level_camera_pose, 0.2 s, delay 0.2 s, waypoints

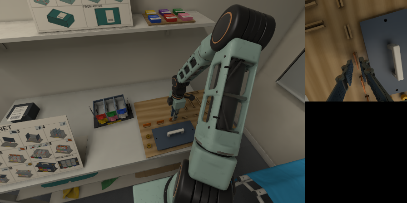R 134 676 502, 0 100 0, 26 0 -97, 20. Base. Head -12 47. Camera 740, 0 73 68, 100 0 0
R534669376500600500526500403020 B500500500 E500500

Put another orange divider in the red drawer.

R534673376500600500526500404020
